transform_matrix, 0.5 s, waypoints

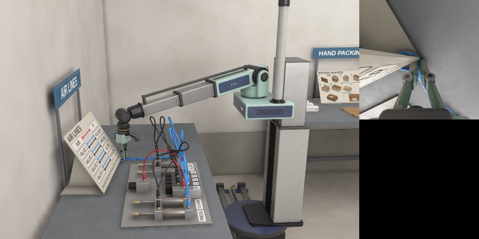R 832 333 837, 4 -2 -100, -52 -85 0, 5. Base. Camera 632 2211 1591, -5 -96 -28, -100 6 -1
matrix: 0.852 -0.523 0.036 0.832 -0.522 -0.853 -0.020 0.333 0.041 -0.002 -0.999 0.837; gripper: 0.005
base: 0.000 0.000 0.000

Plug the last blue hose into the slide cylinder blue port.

matrix: 0.841 -0.540 0.032 0.832 -0.540 -0.841 -0.017 0.332 0.036 -0.003 -0.999 0.837; gripper: 0.000
